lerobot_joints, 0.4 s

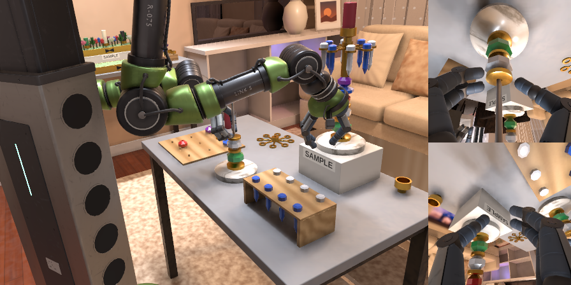R joints 49 -20 126 5 -62 -158, 339 -439 179, 31 14 -94, -42 91 0, 31, tips 0 -24 146, 12 24 147, -12 24 147. L joints -51 -3 100 -29 -59 -106, 398 -141 125, 9 -40 -91, 99 14 4, 42, tips 0 30 130, 12 -29 131, -12 -29 130. Torso joints 678. Base. Camera -498 -659 538, 77 51 -39, 52 -85 -7
{"right_j1.pos": 49.4, "right_j2.pos": -20.5, "right_j3.pos": 126.3, "right_j4.pos": 5.1, "right_j5.pos": -62.2, "right_j6.pos": -157.7, "right_grip.pos": 25, "right_thumb_x.pos": 0.0, "right_thumb_y.pos": -24.5, "right_thumb_z.pos": 145.7, "right_index_x.pos": 11.5, "right_index_y.pos": 23.6, "right_index_z.pos": 146.6, "right_middle_x.pos": -11.5, "right_middle_y.pos": 23.6, "right_middle_z.pos": 146.6, "left_j1.pos": -51.2, "left_j2.pos": -3.1, "left_j3.pos": 100.3, "left_j4.pos": -29.1, "left_j5.pos": -58.6, "left_j6.pos": -105.9, "left_grip.pos": 33, "left_thumb_x.pos": 0.0, "left_thumb_y.pos": 30.0, "left_thumb_z.pos": 129.8, "left_index_x.pos": 11.5, "left_index_y.pos": -29.0, "left_index_z.pos": 130.5, "left_middle_x.pos": -11.5, "left_middle_y.pos": -28.6, "left_middle_z.pos": 130.4, "t1.pos": 678.1, "forward.pos": 0.0, "left.pos": 0.0, "turn_left.pos": 0.0}

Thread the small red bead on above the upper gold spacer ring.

{"right_j1.pos": 49.4, "right_j2.pos": -20.4, "right_j3.pos": 126.3, "right_j4.pos": 5.1, "right_j5.pos": -62.1, "right_j6.pos": -157.7, "right_grip.pos": 25, "right_thumb_x.pos": 0.0, "right_thumb_y.pos": -24.8, "right_thumb_z.pos": 145.8, "right_index_x.pos": 11.5, "right_index_y.pos": 23.9, "right_index_z.pos": 146.5, "right_middle_x.pos": -11.5, "right_middle_y.pos": 23.9, "right_middle_z.pos": 146.5, "left_j1.pos": -36.1, "left_j2.pos": -12.5, "left_j3.pos": 110.5, "left_j4.pos": -18.6, "left_j5.pos": -53.9, "left_j6.pos": -120.6, "left_grip.pos": 35, "left_thumb_x.pos": 0.0, "left_thumb_y.pos": 31.0, "left_thumb_z.pos": 129.7, "left_index_x.pos": 11.5, "left_index_y.pos": -30.0, "left_index_z.pos": 130.5, "left_middle_x.pos": -11.5, "left_middle_y.pos": -29.5, "left_middle_z.pos": 130.4, "t1.pos": 678.1, "forward.pos": 0.3, "left.pos": 0.0, "turn_left.pos": 0.0}
